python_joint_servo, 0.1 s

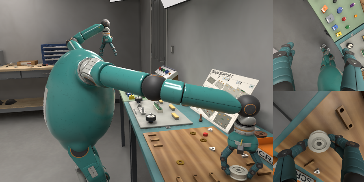R joints 56 78 -56 34 -83 82 16, 410 -702 20, -2 1 -100, -67 74 2, 48, tips 0 -33 145, 12 32 146, -12 33 146. L joints 103 124 -68 101 -68 114 -44, 249 542 348, 5 2 -100, 65 -76 2, 126, tips 0 75 145, 12 -74 147, -12 -74 147. Torso joints 482. Base. Camera -123 -1192 469, 32 92 -24, 94 -34 -2
right.servo_j([0.974, 1.356, -0.976, 0.600, -1.448, 1.427, 0.273])
right.gripper.move(0.048)
right.move_thumb(0.000, -0.033, 0.145)
right.move_index(0.012, 0.032, 0.146)
right.move_middle(-0.012, 0.033, 0.146)
left.servo_j([1.796, 2.164, -1.180, 1.767, -1.191, 1.985, -0.769])
left.gripper.move(0.126)
left.move_thumb(0.000, 0.075, 0.145)
left.move_index(0.012, -0.074, 0.147)
left.move_middle(-0.012, -0.074, 0.147)
torso.move(0.482)
base.move(0.000, 0.000, 0.000)

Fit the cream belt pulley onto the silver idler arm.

right.servo_j([1.005, 1.401, -0.974, 0.644, -1.452, 1.471, 0.294])
right.gripper.move(0.034)
right.move_thumb(0.000, -0.005, 0.136)
right.move_index(0.012, 0.010, 0.140)
right.move_middle(-0.012, 0.010, 0.140)
